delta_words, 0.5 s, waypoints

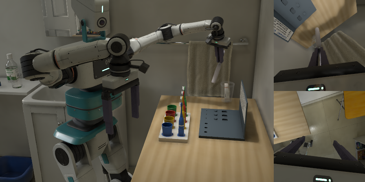R -63 471 977, 0 100 0, -58 0 -82, 128. L 473 525 1880, 20 90 39, -76 -11 64, 10. Base. Camera 816, -1 35 94, 100 4 0

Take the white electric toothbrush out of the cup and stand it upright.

R away 1 L left 60 up 10 near 130 tipnear 8 cw 31 tipleft 15 close 10 B500500500
